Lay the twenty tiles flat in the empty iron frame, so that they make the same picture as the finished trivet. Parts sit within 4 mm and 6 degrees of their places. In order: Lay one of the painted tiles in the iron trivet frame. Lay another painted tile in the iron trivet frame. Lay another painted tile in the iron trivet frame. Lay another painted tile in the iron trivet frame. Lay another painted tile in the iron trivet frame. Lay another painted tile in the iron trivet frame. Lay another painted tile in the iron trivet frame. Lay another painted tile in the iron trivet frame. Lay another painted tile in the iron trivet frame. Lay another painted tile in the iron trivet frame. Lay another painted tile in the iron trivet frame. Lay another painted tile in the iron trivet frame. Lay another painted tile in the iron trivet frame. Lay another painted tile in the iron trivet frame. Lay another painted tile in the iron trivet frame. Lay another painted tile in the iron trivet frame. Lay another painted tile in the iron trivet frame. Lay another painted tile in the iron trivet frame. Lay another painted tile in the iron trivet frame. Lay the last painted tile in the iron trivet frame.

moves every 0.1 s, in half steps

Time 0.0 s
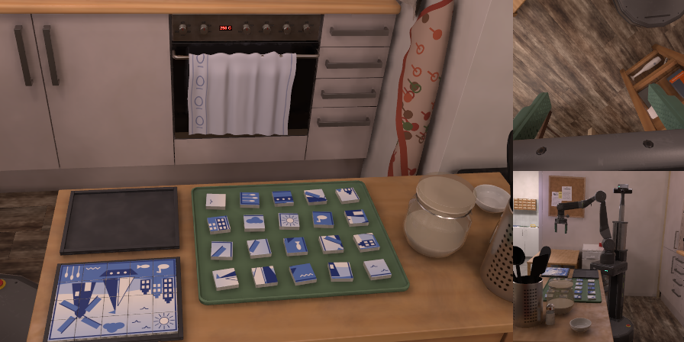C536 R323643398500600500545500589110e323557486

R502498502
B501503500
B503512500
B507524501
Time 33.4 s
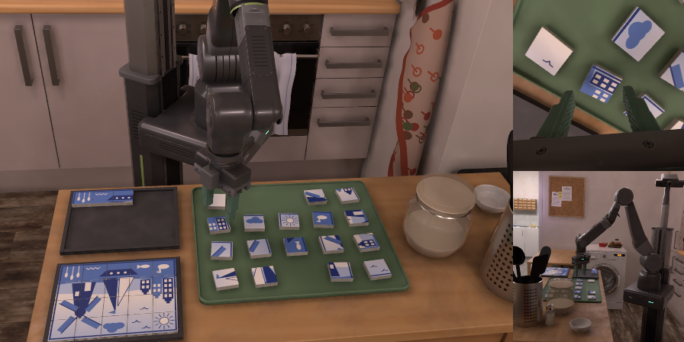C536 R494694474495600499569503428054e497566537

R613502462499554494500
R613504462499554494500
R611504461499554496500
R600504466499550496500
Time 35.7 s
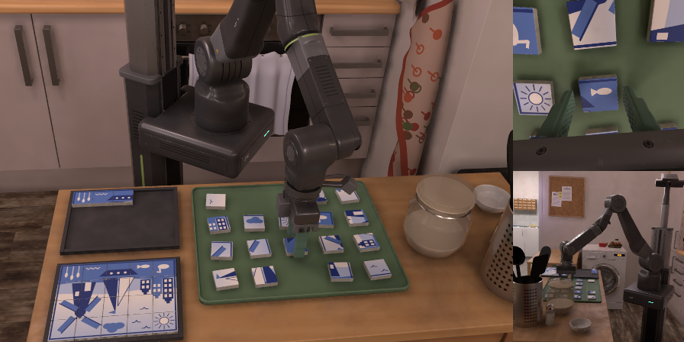C536 R530701461500600500515500401054e517578526

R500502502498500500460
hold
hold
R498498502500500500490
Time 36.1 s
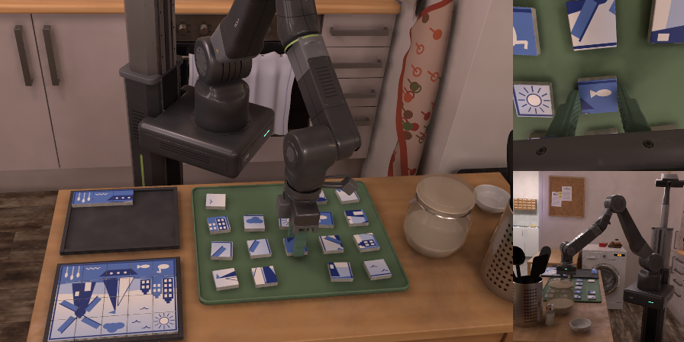C536 R530702461500600500515500401041e517578526

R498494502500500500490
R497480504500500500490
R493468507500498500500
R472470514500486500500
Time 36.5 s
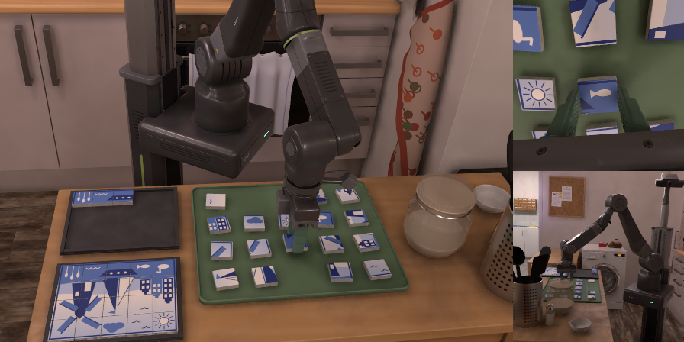C536 R530698461500600500516500401041e515576528

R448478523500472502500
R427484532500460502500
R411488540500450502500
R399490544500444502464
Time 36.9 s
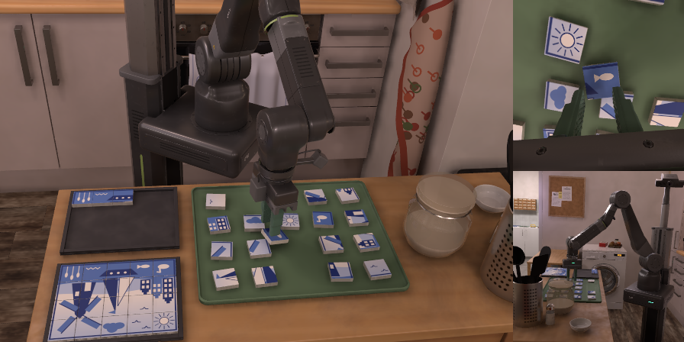C536 R515695467499600499543500410031e507570533

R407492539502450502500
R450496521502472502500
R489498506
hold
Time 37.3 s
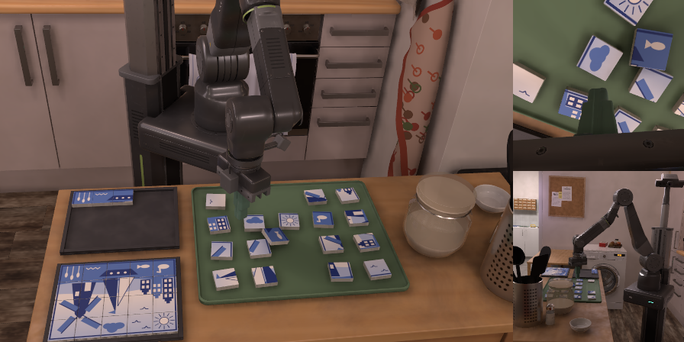C536 R502694472499600500563501423000e502568536

R502498500500500500540
R510496499498504502540
R525496497495508507540
R547496495492514515540
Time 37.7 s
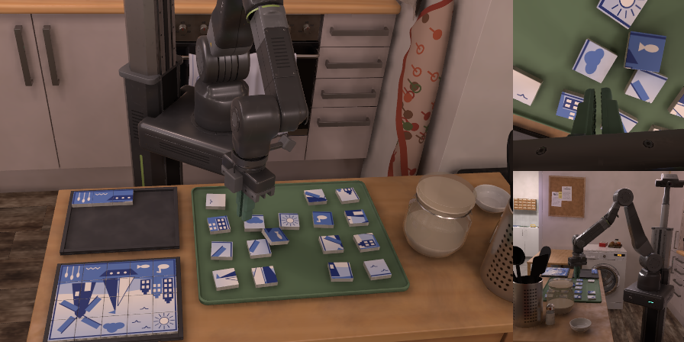C536 R505693472496600498561501421017e503567536

R566498489489520521537
R575502486487522522500
R570504488487520520500
R550504491490516513500
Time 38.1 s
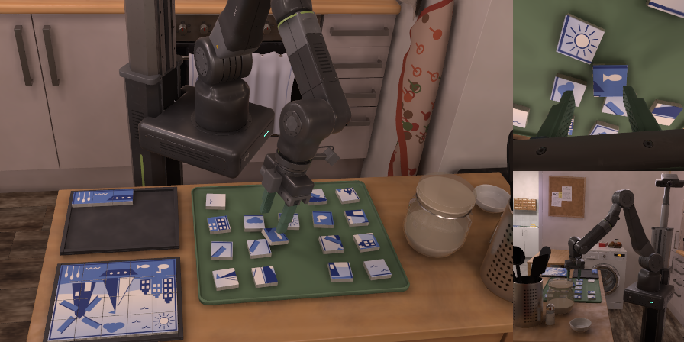C536 R520694469479597491548502412054e515571536

R527504496493510507500
R510502501
R502500502
hold
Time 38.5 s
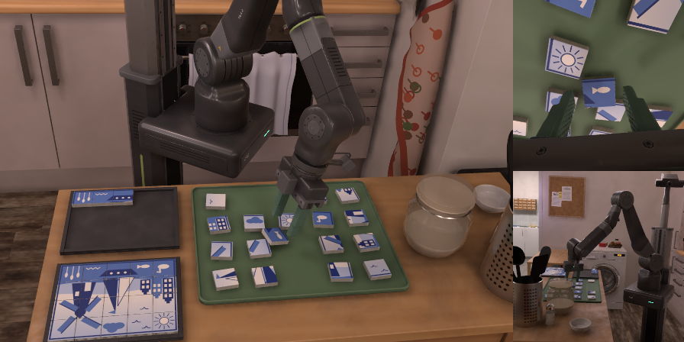C536 R524694468476596489544501410054e518572535

hold
R494516499498500498500
R490532499499500496500
R490530499
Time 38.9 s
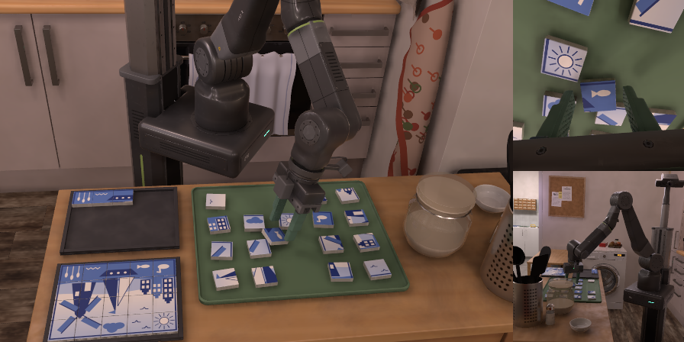C536 R523698468477597489544500410054e519573533

R494516499498500500460
R498506502498500500460
R500502502500500500460
R500498502500500500460
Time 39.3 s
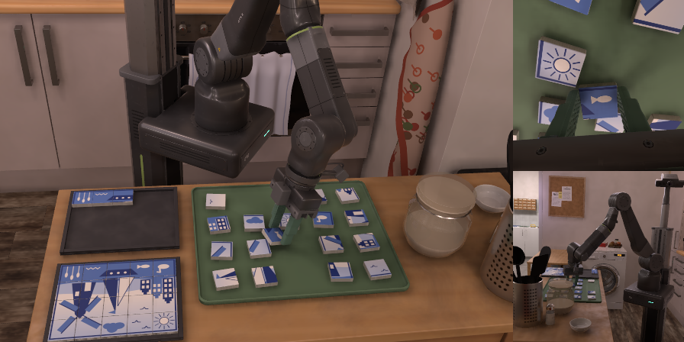C536 R522701467477597489544500410041e519574532

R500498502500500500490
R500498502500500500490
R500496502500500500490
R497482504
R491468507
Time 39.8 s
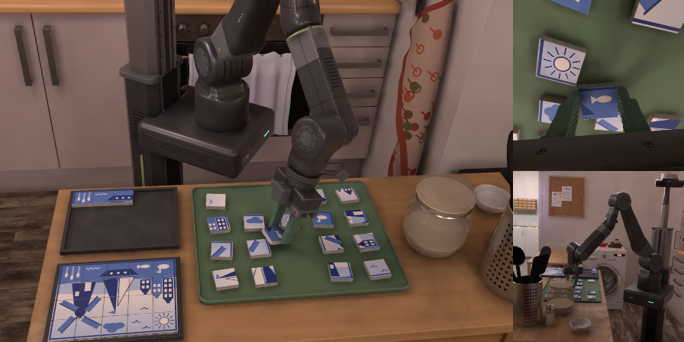C536 R522699467477597489544500410041e519574533

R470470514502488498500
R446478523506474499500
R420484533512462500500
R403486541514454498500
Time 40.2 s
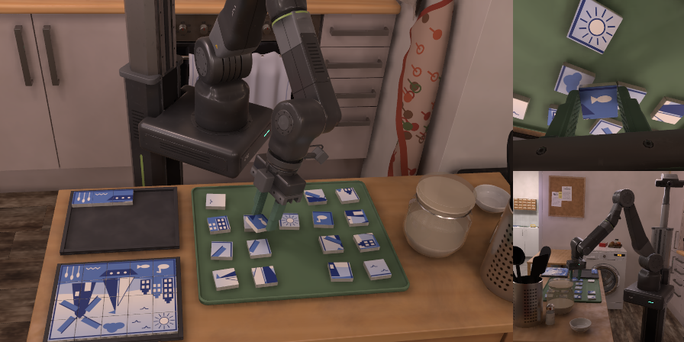C536 R508694472481598491563505422042e507567539

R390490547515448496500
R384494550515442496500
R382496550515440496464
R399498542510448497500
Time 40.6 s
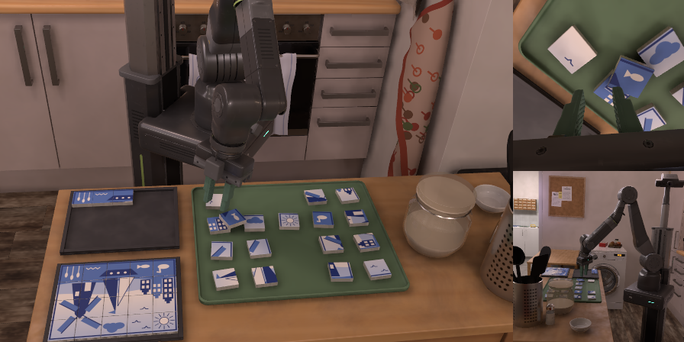C536 R486693481488599494587508452031e497563543

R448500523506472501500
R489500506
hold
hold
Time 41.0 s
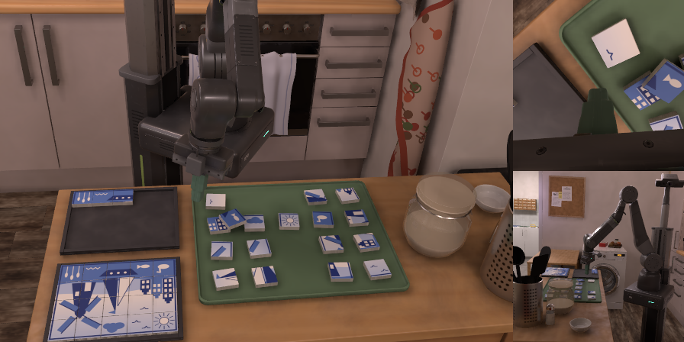C536 R479693484488599495593509463000e494563544

R502498502500502500540
R508496499500508498540
R521492495499518496540
R540494486499536492540
